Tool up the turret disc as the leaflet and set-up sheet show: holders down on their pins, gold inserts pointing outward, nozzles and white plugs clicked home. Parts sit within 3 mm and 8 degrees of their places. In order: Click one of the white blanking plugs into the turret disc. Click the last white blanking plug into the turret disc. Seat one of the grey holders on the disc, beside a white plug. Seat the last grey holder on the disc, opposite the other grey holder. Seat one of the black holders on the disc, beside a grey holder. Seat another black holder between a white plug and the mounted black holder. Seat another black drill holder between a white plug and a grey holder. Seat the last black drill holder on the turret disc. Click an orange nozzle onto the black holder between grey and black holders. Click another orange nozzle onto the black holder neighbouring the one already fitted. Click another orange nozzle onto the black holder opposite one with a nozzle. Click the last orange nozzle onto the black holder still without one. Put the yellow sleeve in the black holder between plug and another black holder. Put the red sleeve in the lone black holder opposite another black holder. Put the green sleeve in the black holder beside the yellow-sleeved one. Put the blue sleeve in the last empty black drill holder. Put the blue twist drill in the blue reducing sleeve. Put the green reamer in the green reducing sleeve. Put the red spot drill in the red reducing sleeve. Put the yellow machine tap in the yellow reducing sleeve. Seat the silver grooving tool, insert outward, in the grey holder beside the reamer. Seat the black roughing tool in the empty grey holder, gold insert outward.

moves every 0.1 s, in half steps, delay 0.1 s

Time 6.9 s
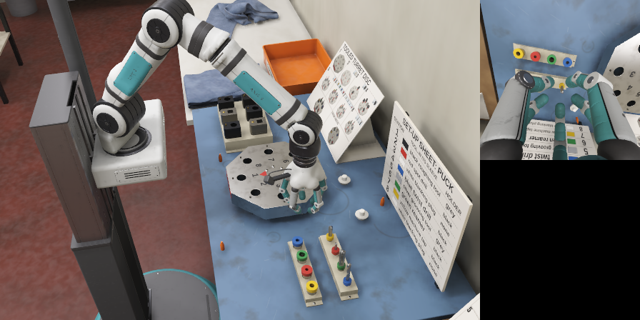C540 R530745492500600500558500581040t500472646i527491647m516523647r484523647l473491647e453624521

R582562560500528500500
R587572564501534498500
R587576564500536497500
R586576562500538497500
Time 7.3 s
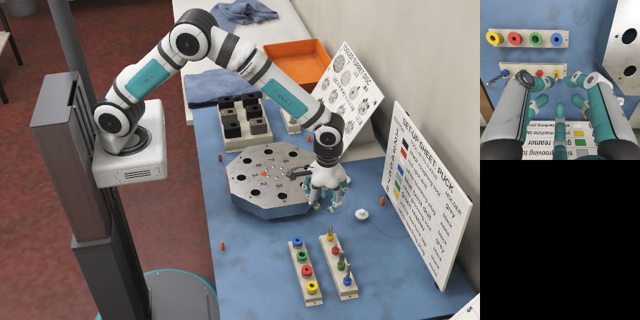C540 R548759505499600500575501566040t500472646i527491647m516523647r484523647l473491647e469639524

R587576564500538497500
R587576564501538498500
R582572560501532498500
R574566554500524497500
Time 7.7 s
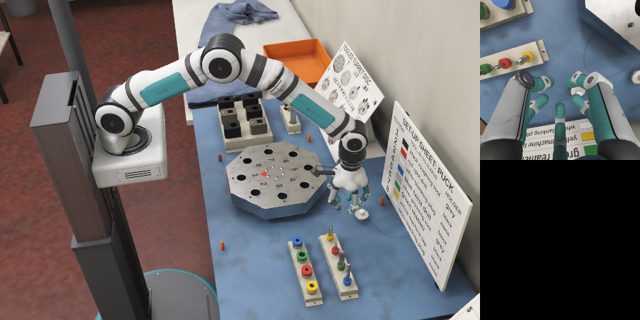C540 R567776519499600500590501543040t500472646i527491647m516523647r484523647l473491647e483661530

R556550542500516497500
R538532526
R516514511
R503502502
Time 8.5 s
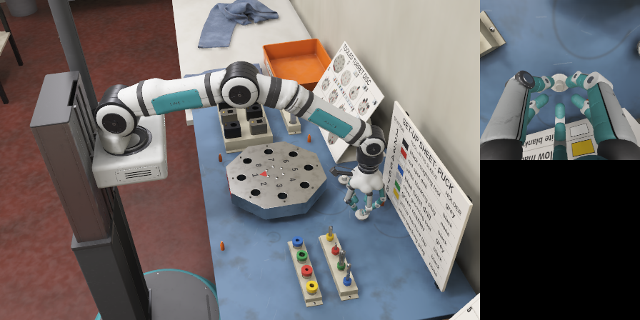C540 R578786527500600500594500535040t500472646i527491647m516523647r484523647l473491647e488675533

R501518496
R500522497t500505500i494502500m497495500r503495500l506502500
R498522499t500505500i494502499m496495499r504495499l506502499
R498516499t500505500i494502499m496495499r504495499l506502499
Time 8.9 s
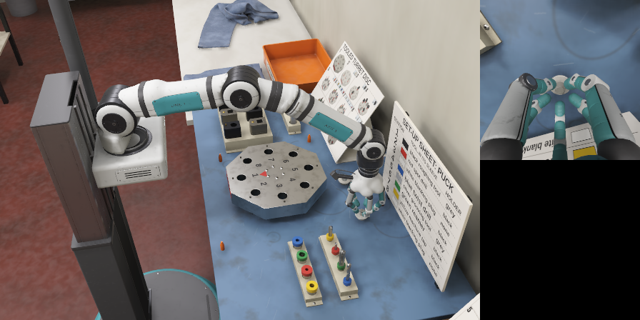C540 R578790527500600500594501535028t500478647i521493647m513518647r487518647l479493647e489679533

R498508499t500505500i494502500m496495500r504495500l506502500
R498502499t500505500m497496500r503496500
Rt500505500i495501500m497496500r503496500l505501500
Rt500503500i494502500m497495500r503495500l506502500
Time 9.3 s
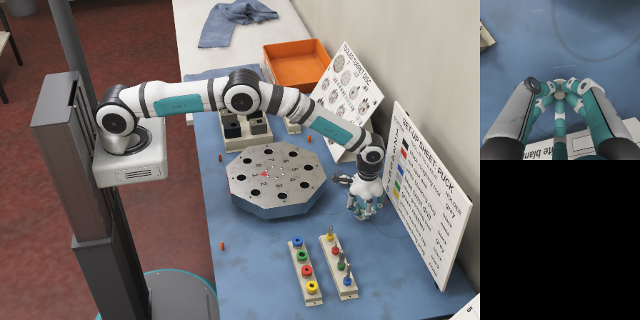C540 R579792527500600500594500535016t500484647i516495647m509513647r491513647l484495647e489680533

Rt500503498i495501497m497496497r503496497l505501497
Rt500508495i488504492m492489492r508490492l512504492
Rt500514491i481506486m488484486r512484486l519506486
Rt500515491i479507486m487483486r513483486l521507486
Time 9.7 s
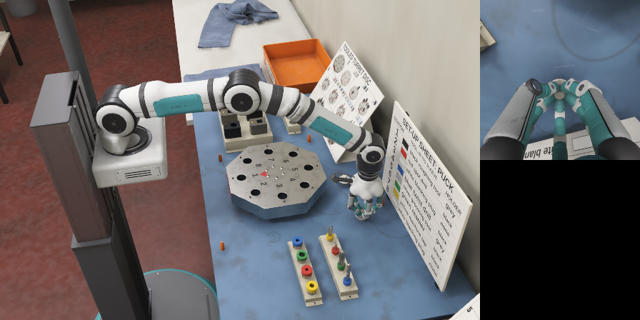C540 R579792527500600500594500535013t500485646i514495647m508511647r492511646l486495647e489680533

Rr512484487l520507487
Rm488483487
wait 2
R496476499500502500500
R490450500500506500500
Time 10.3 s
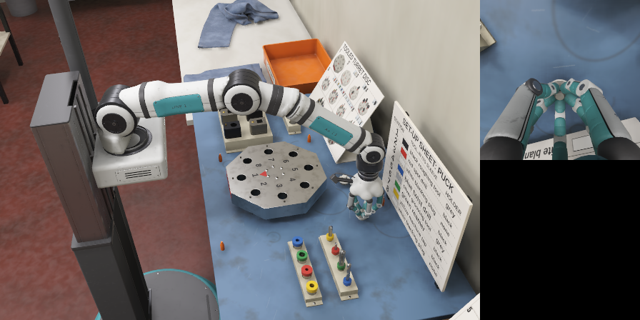C540 R578792527500600500594500535012t500485646i514495646m508511646r492511646l487496646e489679533

R473424503501516498500
R451414507500526500500
R427422510500538500500
R409440515502544501500
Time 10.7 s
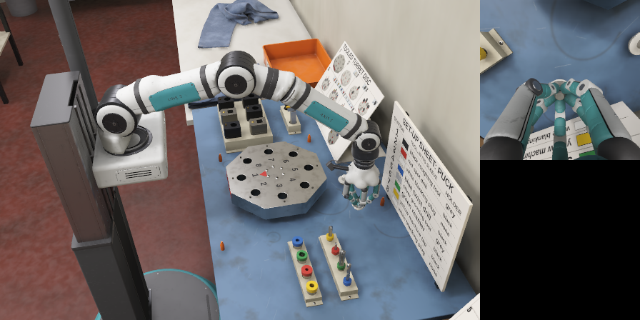C540 R571776528501600500598500520012t500485646i514495646m508511646r492511646l487496646e482657533

R394458516502550501500
R379470516499554502500
R371482517499554502500r511484488l519505488
R369490520500554503500
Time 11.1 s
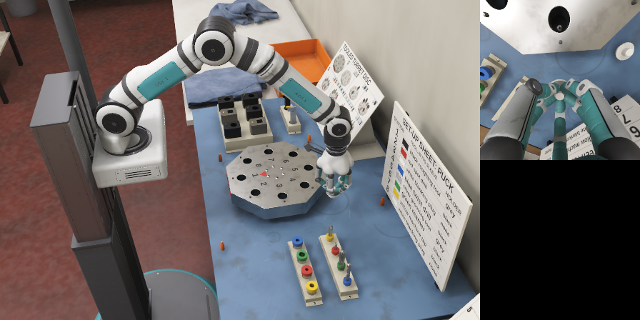C540 R548768531501600499598499482012t500485646i514495646m508511646r492511646l487496646e469636535

R374498519502550501500
R381502517502542501500
R406510512500528503500
R438516508500512503500
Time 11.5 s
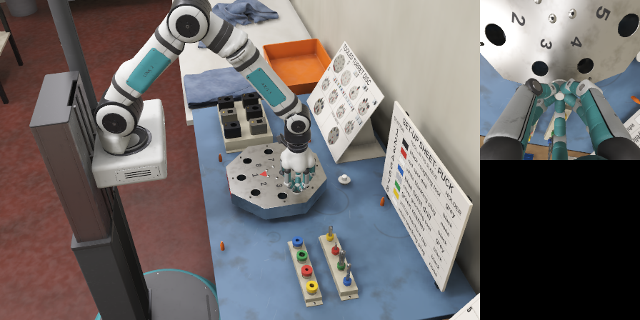C540 R521768535501600500587499450012t500485646i514495646m508511646r492511646l487496646e457625537

R468514504
hold
R497500498500500500500
hold
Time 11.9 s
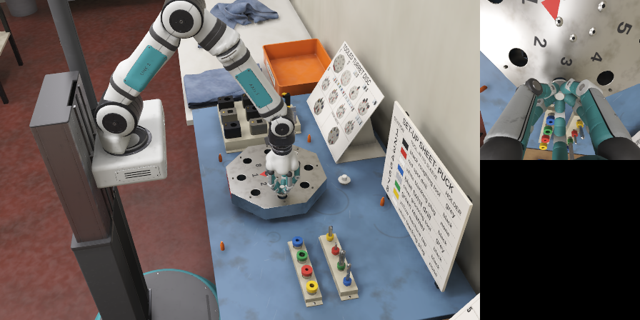C540 R516771535500600500585500448012t500485646i514495646m508511646r492511646l487496646e457625537

hold
R498500499
R500504497502500501500
R501506498
R500508497
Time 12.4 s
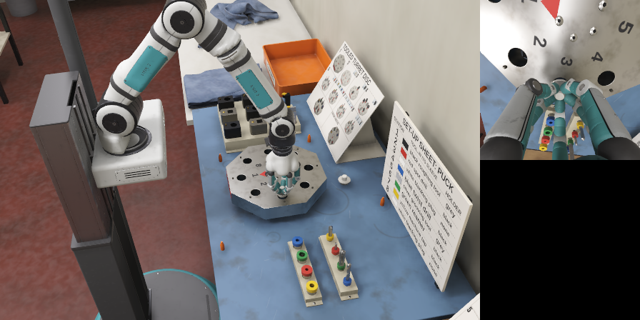C540 R516772535499600501585501448012t500485646i514495646m508511646r492511646l487496646e458625537

R498510499
R498510499
R498510499
R498510499
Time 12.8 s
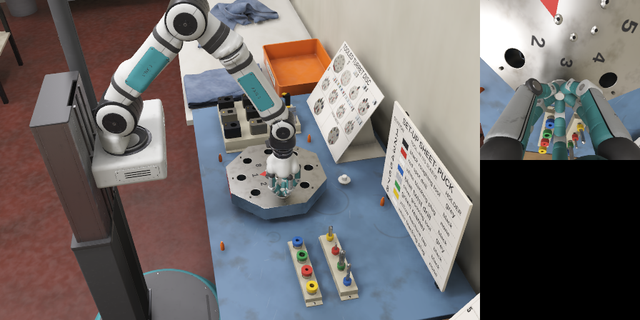C540 R516774535499600501585501448012t500485646i514495646m508511646r492511646l487495646e460627537

R498508499
R498508499
R498510499
R498514499
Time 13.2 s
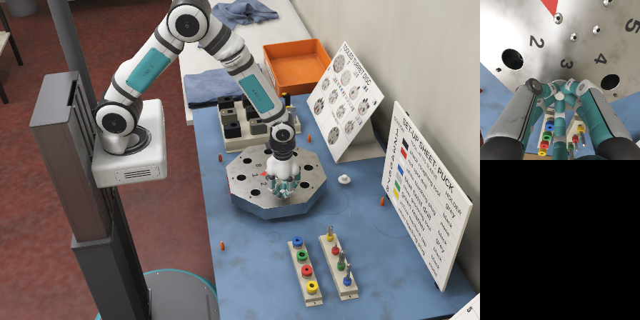C540 R516775535499600501585501448011t500485646i514495646m508511646r492510646l487495646e460628537

R498516499i480508487m489483487
Ri480507487m488484487r512484487l520507487
R498512499
R498508499
R498506499
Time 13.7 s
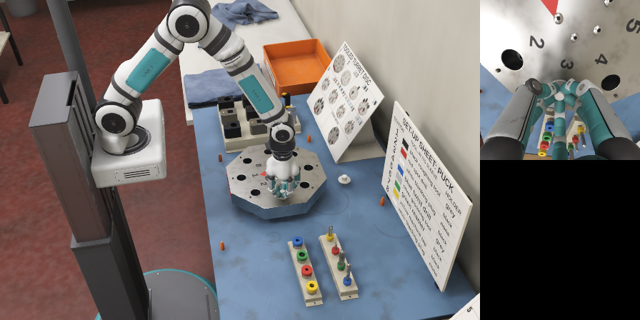C540 R516776535500600501585501448011t500485646i514495646m508511646r492510646l487496646e461628537

R498502499
hold
hold
R498500499t500509495i486505492m492489492r508489492l513504492
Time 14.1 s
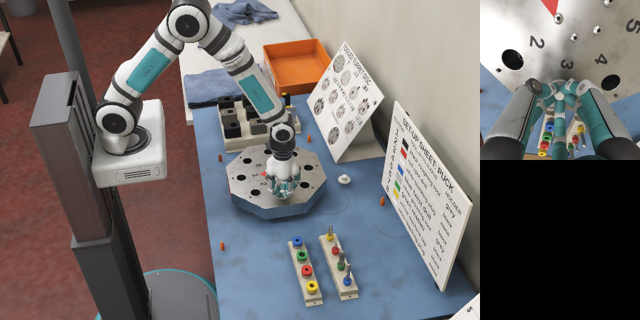C540 R516775535499600501585501448013t500484646i514495646m508511646r491511646l486495646e460628537

Rt500502499i497501498m498497498r502497498l503501498
Rt500499500i501500500m500501500r500501500l499500500
R498498499
Rt500499500m500501500r500501500
R500494500i501500499m501500499l500500499
R506480502500502500500t500497499i503499499m502503499r498503499l497499499
R519464511500504500500t500492500i508498500m505507500r495507500l492498500
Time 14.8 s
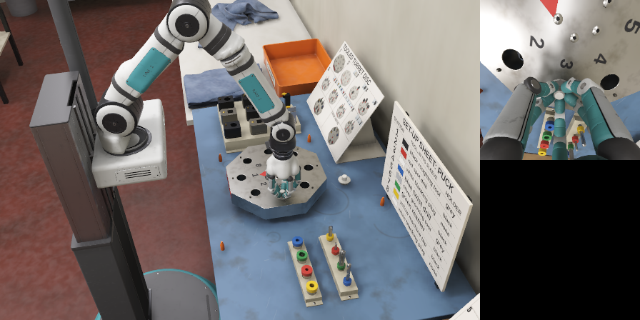C540 R516774536499600501585501447017t500482647i516495646m509513646r491513646l483494647e459627537

R548460529500510500500t500488499i510497501m507509501r493510500l488496499
R576468546500516500500t500492500m506508501l491497500
R598484556500522500500i505498500
R607496563500528500500l499500501
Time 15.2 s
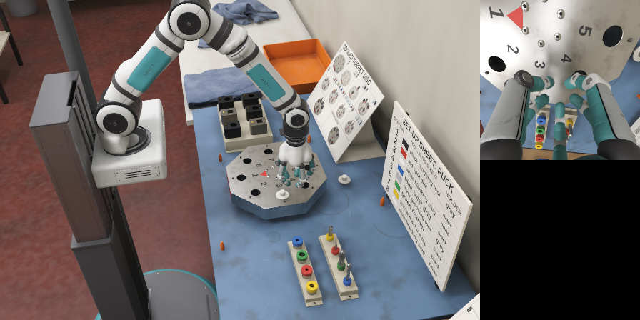C540 R532767545499600500578501438039t500472646i525492647m515522646r484522646l473491646e463630541

R609506564500530500500
R609512564500530497500
R607522563500530497500
R601532561501528498500
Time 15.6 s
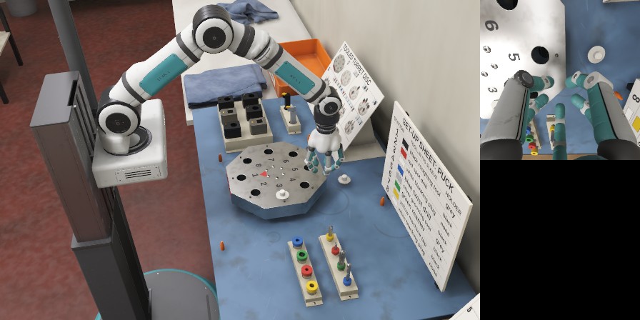C540 R556770559499600500562500422040t500472646i526491646m516523646r484523646l473491647e476646549

R587550551501524498500
R566562539500518497500
R538558519500510497500
R515544506502504497500
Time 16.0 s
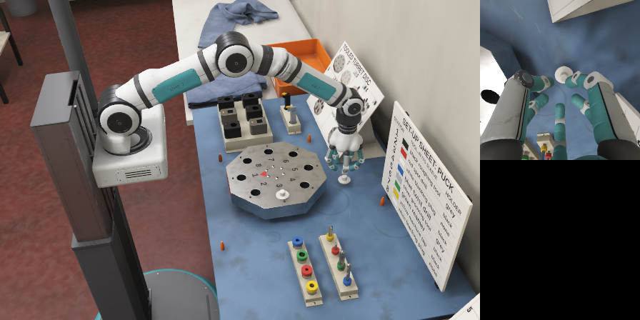C540 R570782568499600499551500414040t500472646i526491646m516523646r484523646l473491647e485666553

R503524500
hold
hold
hold
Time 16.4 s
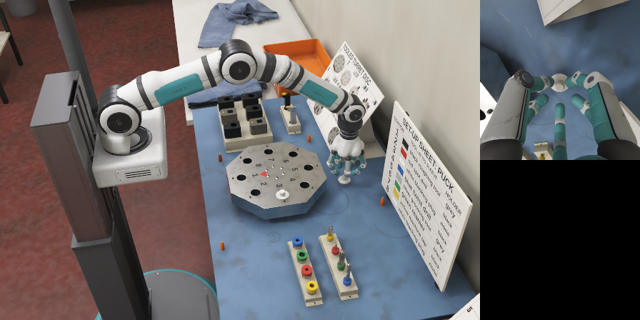C540 R571786569500600500551500414040t500472646i526491646m516523646r484523646l473491647e486669553

hold
hold
R500496497
hold
R498498496
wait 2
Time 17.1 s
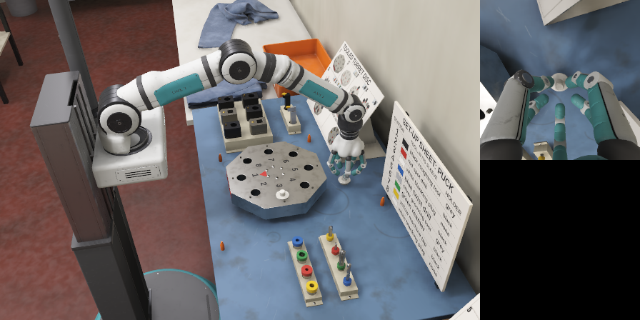C540 R571785568500600500551500414040t500472646i526491646m516523646r484523646l473491647e486669553

R498508499i499501500m499499500r500499500l502501500
R496520499t500504500i496502500m497496500r502497500l505502500
R496526499
R497524498t500504500i496501500m497496500r503497500l505501499
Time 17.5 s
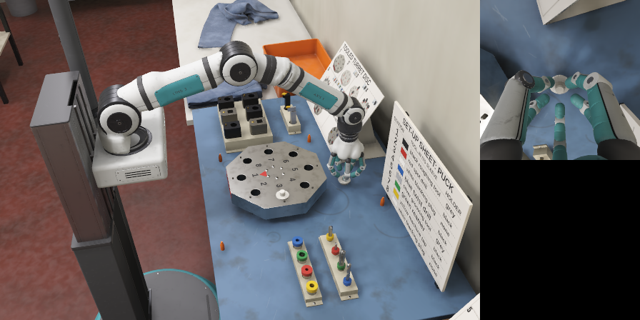C540 R571789569500600500551500414035t500474646i524493646m514520647r485521646l477493647e486671553

R498516499t500504500i496501500m497496500r503497500l506501499
R498510499t500504500i496501500m497496500r502497500l505501500
Rt500504500i496501500m497496500r502496500l504501500
Rt500504500i496501500m497496500r502496500l504502500
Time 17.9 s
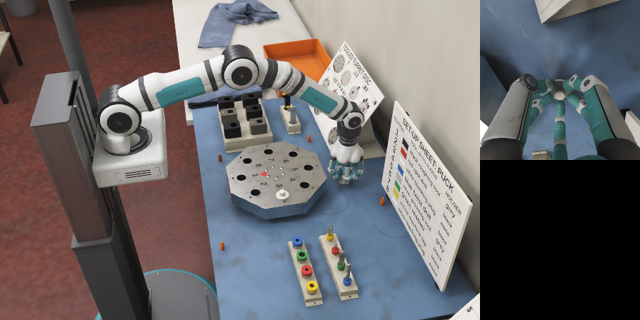C540 R571792569500600500551500414025t500479646i520494646m511516647r487517646l482494647e487673554

Rt500504500i496501500m497496500r503496500l505502500
Rt500504500i496502500m497495500r503496500
Rt500504501i495502500m497495500r503496500l505502500
Rt500504500i495502500m500499499r503496500l500500499
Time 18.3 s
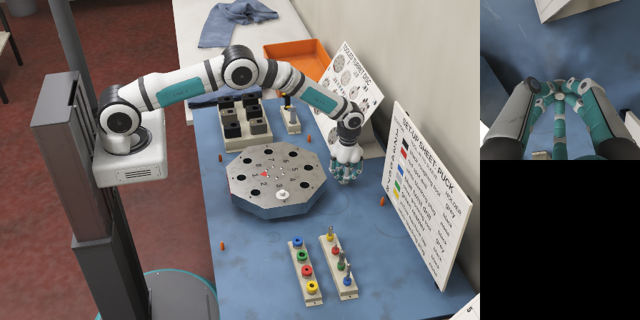C540 R571792569500600500551500414016t500484647i516495647m509512648r490513647l485495647e487673554

Rt500501500i499500500r503496500l500500499
R497500498t500504498i495502497m495493496r503496497l507502496
Rt500509495i487504492m490486492r508490492l516505492
Rt500514492i480506487m486481487r512484487l522507487
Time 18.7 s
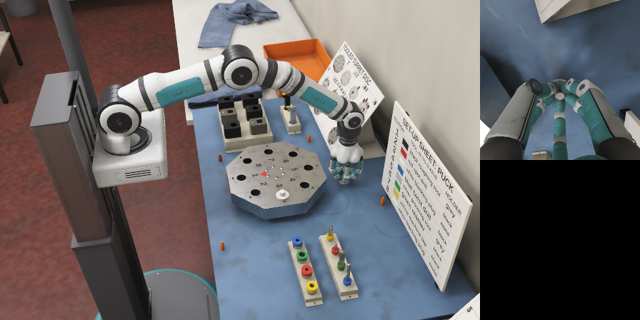C540 R571792569500600500551500414013t500485647i514495647m509511647r491512647l486495647e487673554

Rt500515491i479507486m485481485r512483486l522508486
Rr512484487
hold
R498494499
R497476498
R494454498500502500500
R483426500500504500500
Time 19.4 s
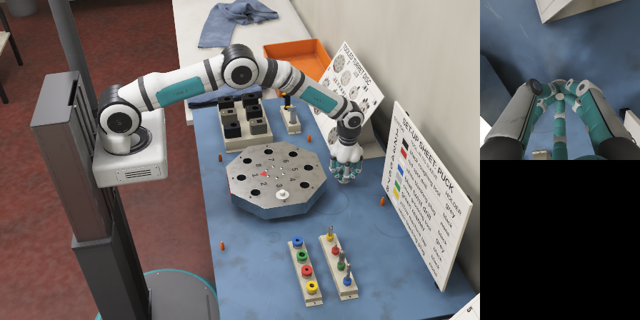C540 R571789569500600500551500414012t500486646i514496646m508511647r492511646l487495647e486669553

R471408504500506500500
R447408507500510500500
R424422511499512502500
R402442514499514502500
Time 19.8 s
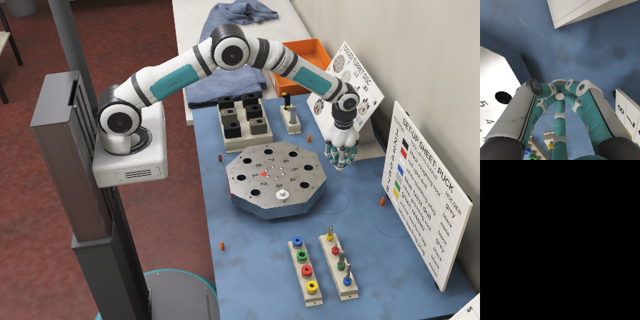C540 R562771570501600500545500411012t500486646i513496646m508511647r492511646l487495647e477649554

R384462516502516501500
R373482518502516501500
R371494517499516502500
R370500519499516502500
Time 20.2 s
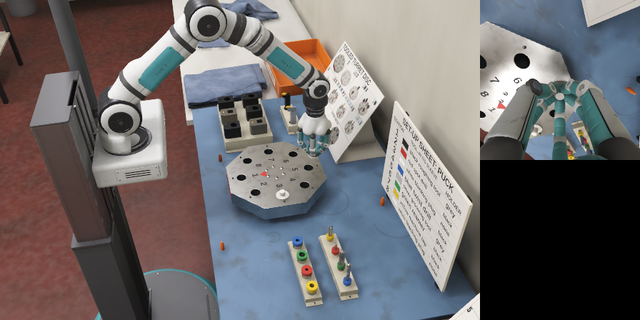C540 R537765574501600500535500406012t500486646i513496646m508511647r492511646l487495647e462631555

R370502519500516503500
R370504519500516503500
R373504518502516501500
R381508517500512500500
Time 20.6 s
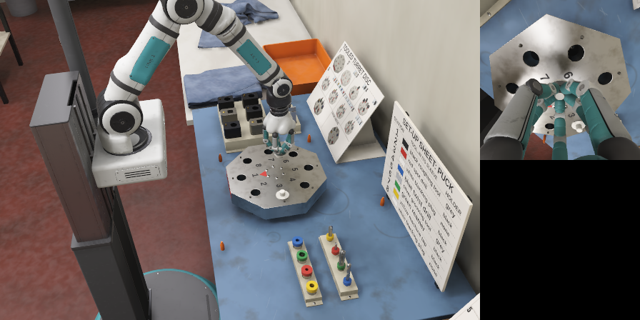C540 R509766578500600500523500403012t500486646i513496646m508511647r492511646l487495647e449621557

R395514514500508500500
R423518509500504503500
R453520504
R480512501
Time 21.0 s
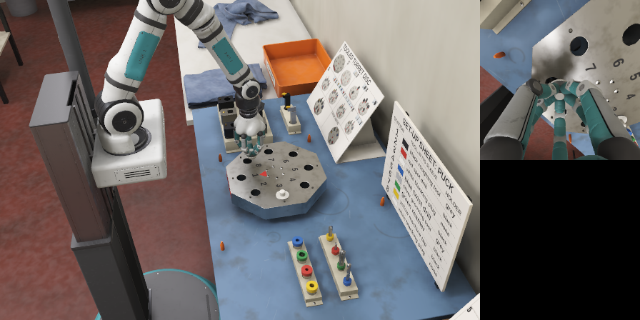C540 R490769581500600500518500402012t500486646i513496646m508511647r492511646l487495647e444618559

R493504500
hold
hold
hold
R500500497
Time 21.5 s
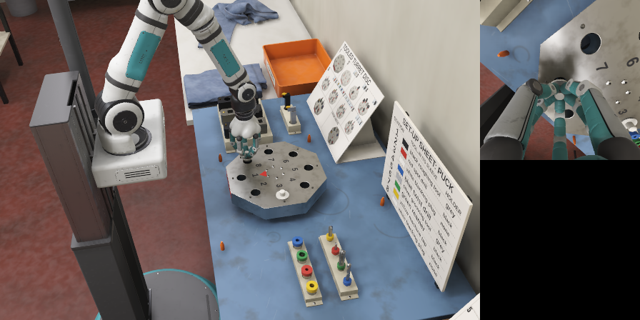C540 R488770581500600500518500402012t500486646i513496646m508511647r492511646l487495647e444619559

R498504496501500498500
R498508496
R497508498m486482486r511483487l520508487
R498508499
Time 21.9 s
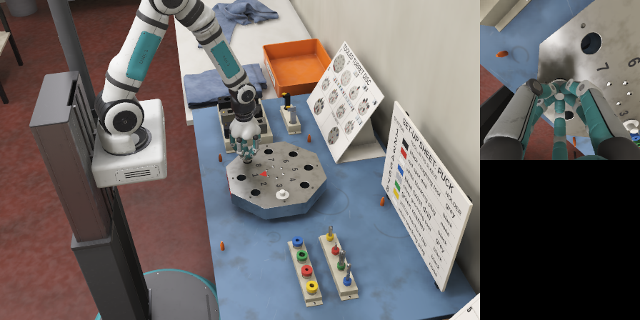C540 R488772581500600500518500402012t500486646i513496646m508511647r492511646l487495647e445619560

R498508499
R498508496
R498508496
R498508499
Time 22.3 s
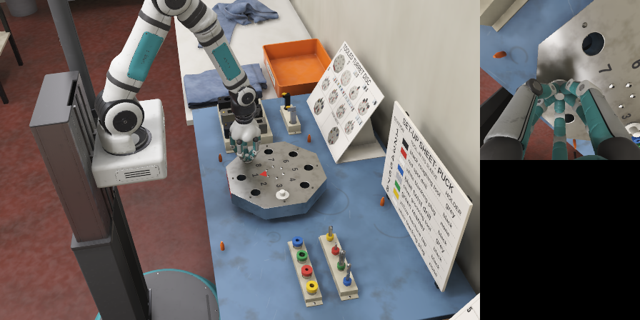C540 R488774581500600500518500402012t500486646i513496646m508511647r492511646l487496647e446620560

R498508499
R498508499
R497510498
R498512496
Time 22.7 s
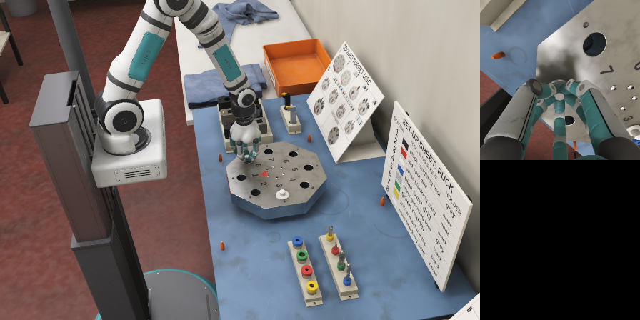C540 R488775581500600500518500402012t500486646i513496646m508511647r492511646l487496646e448621561

R497514498
hold
Rm486481485r512484487l522507486
R497512498
R497508498
R497504498
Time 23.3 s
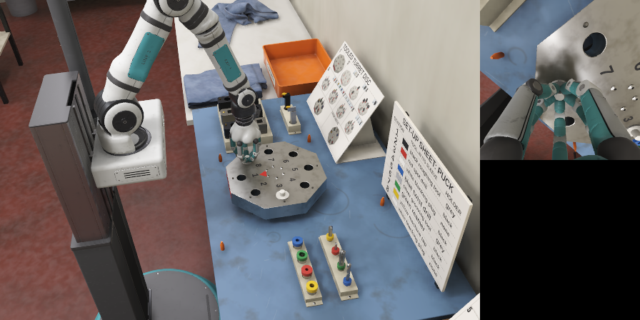C540 R488775581501600500518500402012t500486646i513496646m508511647r492511646l487495646e448621561

R497502498
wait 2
R497502498t500507496i490503494m493490493r506491494l511504494
R497500498t500499500i499500500m500499500r500499500l501500500
Ri501500500m500501500r500501500l499500500
R497500498
